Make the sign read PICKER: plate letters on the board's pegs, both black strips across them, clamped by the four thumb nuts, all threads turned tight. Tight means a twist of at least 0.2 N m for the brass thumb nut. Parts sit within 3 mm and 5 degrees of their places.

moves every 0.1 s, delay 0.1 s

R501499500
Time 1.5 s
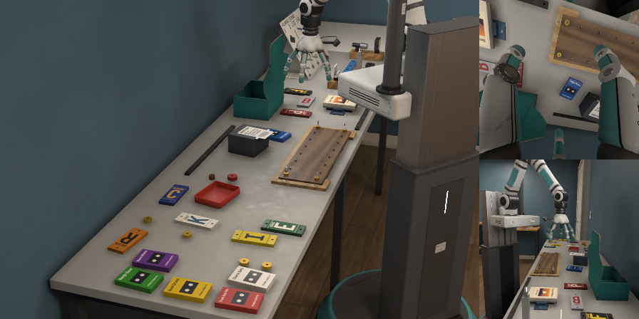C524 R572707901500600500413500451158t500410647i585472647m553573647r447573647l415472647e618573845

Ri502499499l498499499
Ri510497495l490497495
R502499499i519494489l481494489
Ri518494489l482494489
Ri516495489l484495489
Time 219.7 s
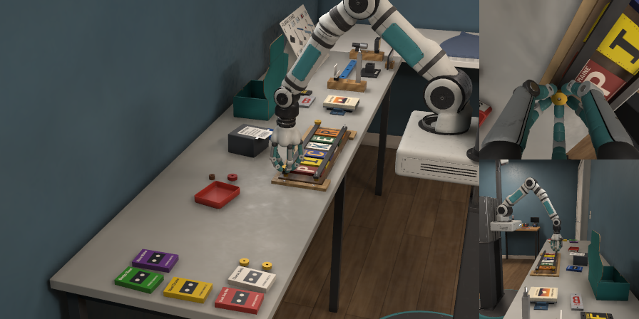C524 R543755796500600500571500430023t500481647i519494648m512516647r489515648l481494647e595610766

R501500500500530500500t500507496i488504493m493491494r507491493l510503494
R501500500500546500500t500509495i485505492m491488492r509488492l513504492
R501499500500551501500t500510495i486505492m491489492
R501499500500551501500t500511494i484506491m489487491r509486491l514505492
R501499500500552500500t500512493i482506489m488486490r510485490l516505490
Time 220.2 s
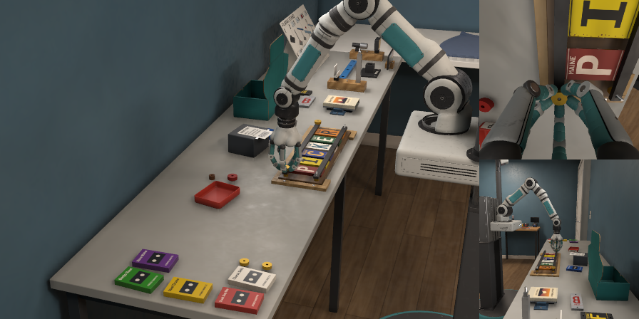C524 R543755796500600500511500401021t500482646i517494647m512515646r490515646l482494646e595610766

R501499500500552500500
R501499500500552500500
R501498500500552500500l516506491
R501498500500552500500
R501498500500551500500
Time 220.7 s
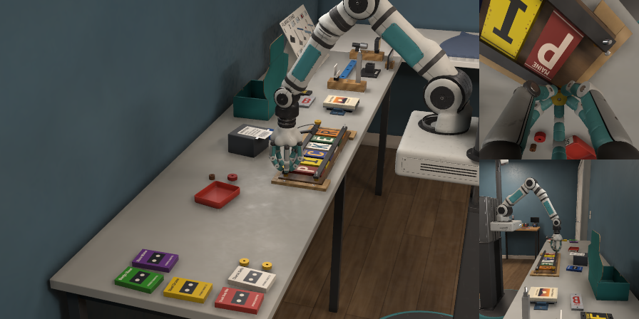C524 R543755796500600500423500436020t500482646i517495646m512515646r490514646l483494646e595610766

R501498500500551500500
R501499500500552500500
R501499500500552501500
R501498500500552501500
R501498500500552500500
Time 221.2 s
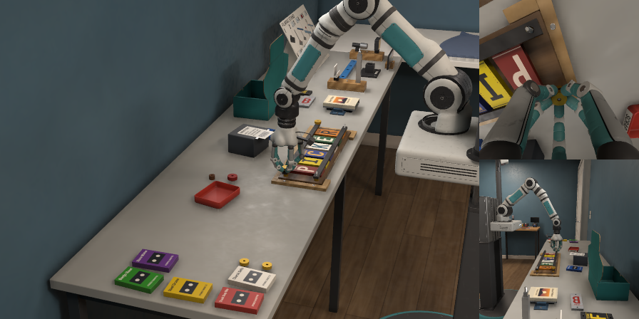C524 R543755796500600500407500537020t500482646i517495646m512515646r490514646l483494646e595610767

R500499500500552500500
R501499500500552500500
R501498500500552500500
R501499500500551500500i483505490m487487490r511485489l516507490
R501499500500551500500
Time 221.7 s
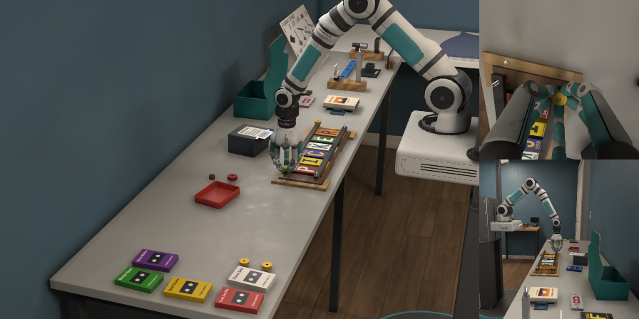C524 R543756796500600500469500595020t500482646i517495646m511515646r489514646l483494646e595610766

R501498500500552500500
R501498500500552500500
R501498500500552501500
R501499500500552501500
R501499500500552500500
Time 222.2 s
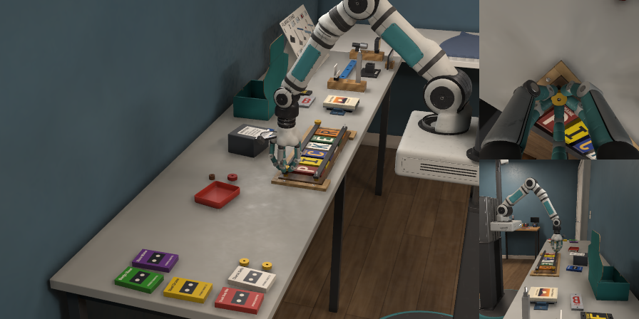C524 R543756796500600500562500578020t500482646i517495646m511515646r490514646l483494646e595610767

R501498500500552500500
R501498500500552500500t500508495i488504493m491491493r508489493l511505493
R501499500500551500500t500502499i496501498m497497498r502497498l503501498
R501499500500548500500t500499500i501500500m500501500r500501500l499500500
R501498500500530500500
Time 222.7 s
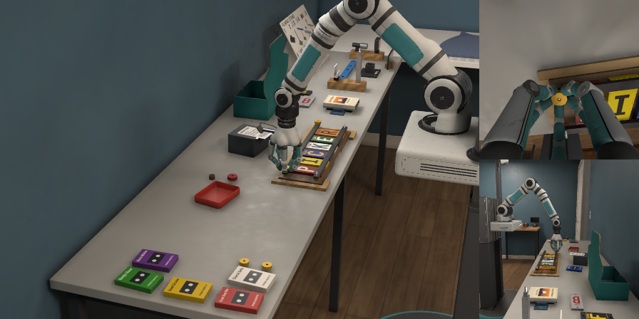C524 R543756796500600500600500493022t500481646i518494647m512516646r489515646l482494646e595610767

R501499500500511500500t500499500m500501500r499500500
Ri500500499r499500500l499500500
R501499500t500497499i503499499m502502499r498502499l497499499
Rt500496499i504499499m502503499r497503499l496498499
R501499500500493500500t500497500i504499500l497499500
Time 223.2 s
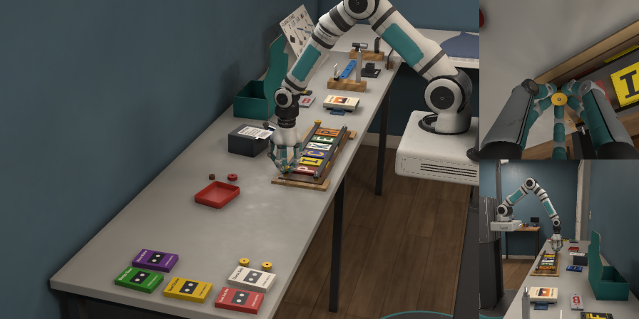C524 R543755796500600500597500475027t500479646i520494646m513517646r488517646l480493646e595610767

R501499500501480500500
R501499500501467500500t500499501m500501501r499501501l499500501
R501499500500457500500
R501499500500452500500r500501501
R501499501500450500500
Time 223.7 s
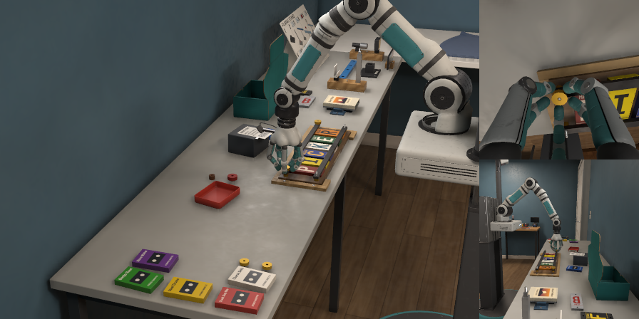C524 R543755796500600501596500529033t500476647i523493646m514520647r485520647l477492646e595610766

R501499500500449500500
R501499500500449500500
R501499500500449500500
R501499501500449500500
R501500501500449500500
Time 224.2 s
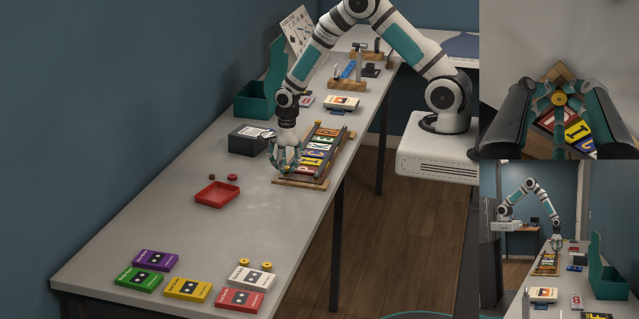C524 R543755796500600501530499595033t500476647i523493646m514520647r486520647l477492646e595610766

R501499500500449499500
R501499500500449499500
R501499500500449500500
R501499500500449500500
R501499500500449500500
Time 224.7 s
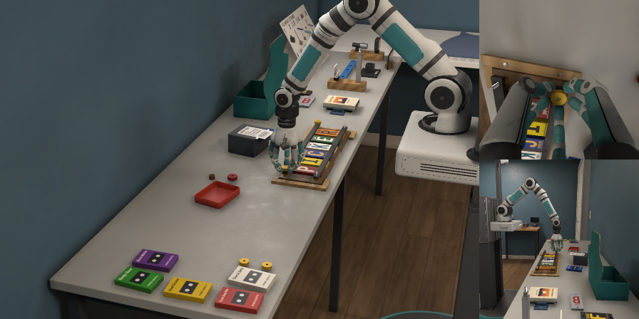C524 R543755796500600501431499573033t500476647i523493646m514520647r486520647l477492646e595610766

R501499500500449500500
R501499500500450499500
R501499500500450499500
R501500500500449500500
R501500500500449500500
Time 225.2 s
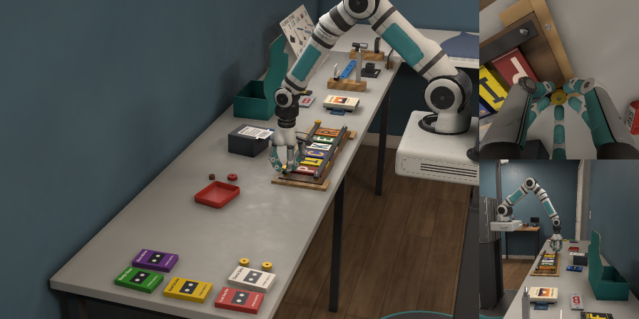C524 R543755796500600500400500495033t500476647i523493646m514520647r486520647l477492646e595610766

R501499500500449500500
R501499500500449500500
R501499500500449500500
R501499500500449500500
R501499500500449500500
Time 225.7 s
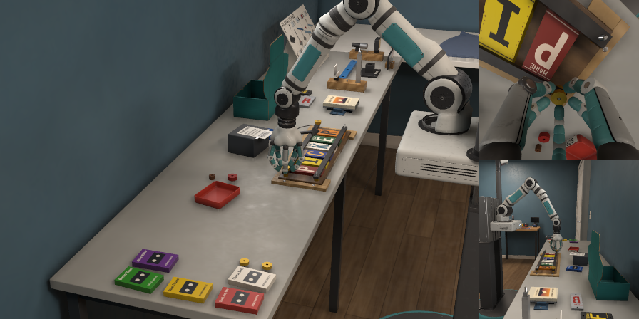C524 R543755796500600500447500415033t500476647i523493646m514520647r486520647l477492646e595610766

R501499501500449500500
R501499501500449500500
R501499500500459500500t500503500i498500501m498497500r502497500l503501500
R501499500501478500500t500505500i496501501m497496500r503495500l504502500
R501499500501492500500t500505500m497496500r503495500l504502500
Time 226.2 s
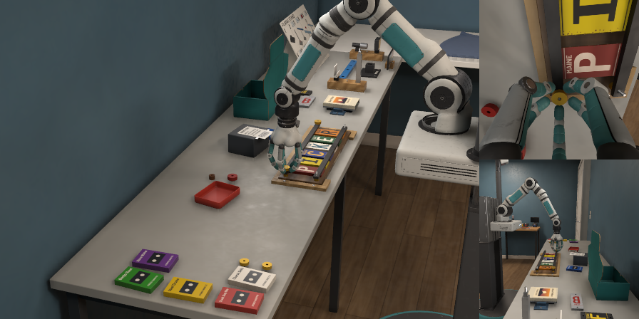C524 R543755796500600500529500404031t500477647i523493647m514519647r486519647l478493647e595610766

Rt500505500i495502500m497495500r504495500l505502500
R501499500500499500500t500501500i494502500m497495500r504495500l505501500
R501499500500498500500t500500499i494502499m500499499r501499499l505501500
R501500500500508500500t500504498i496501497m497496497r503495497l503501498
R501500500500530501500t500510496i488504493m492489493r508489493l510504494
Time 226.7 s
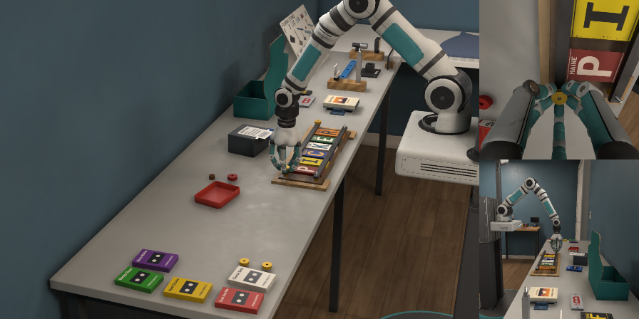C524 R543755796500600501533501405024t500479647i518494648m512516648r488516648l482494648e595610766

R501500500500547501500t500515493i481507488m488483489r513482488l518506489
R501499500499553500500t500517491i478508486m486482487r514480486l520506487
R501499500499553500500
R501499500500553501500i480509487r512480486
R501499500500553501500i480510487l520504487
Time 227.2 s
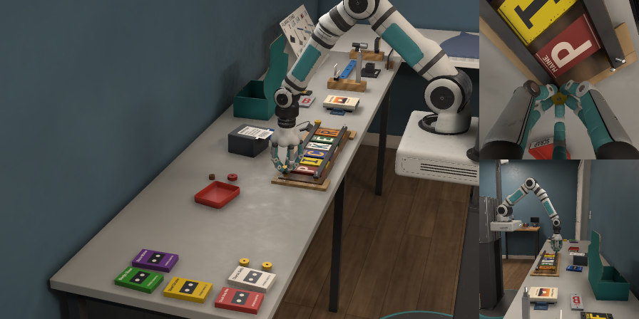C524 R543755796500600500447500415020t500482647i517493647m511514646r491515647l483496646e595610766

R501499500500553500500
R501499500500553500500
R501499500500553500500
R501499500500553501500
R501499500500553501500
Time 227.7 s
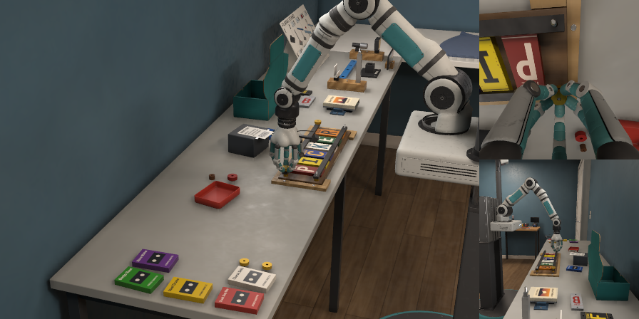C524 R543756796500600501400500499020t500482647i517494646m510514646r490515647l483495646e595610766

R501499500500553500500i481510487m488483488r511479486
R501499500499553500500
R501499500500553501500
R501499500500554501500
R501499500500548501500
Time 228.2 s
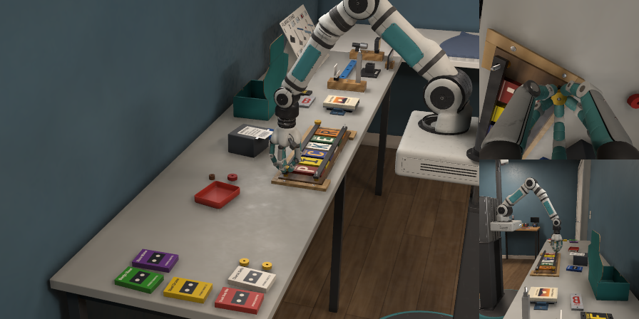C524 R543756796500600501445499584020t500482647i517494646m510515646r489515647l483495646e595610766

R501499500500537500500
R500498500500530500500
R501498500500527500500
R501499500500526501500
R501499500500526501500
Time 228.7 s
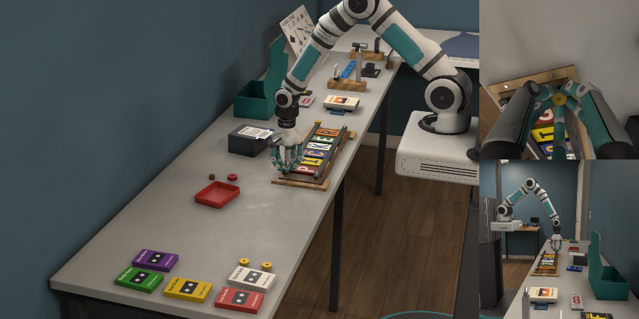C524 R543756796500600500507499600020t500482647i517494646m510514646r490515647l483495646e595610766

R500498500500527500500
R500498500500527500500
R500498500500526501500i482513487r510478486l521502488
R500498500500526501500
R500498500500527500500i482515487m484485487l522499488
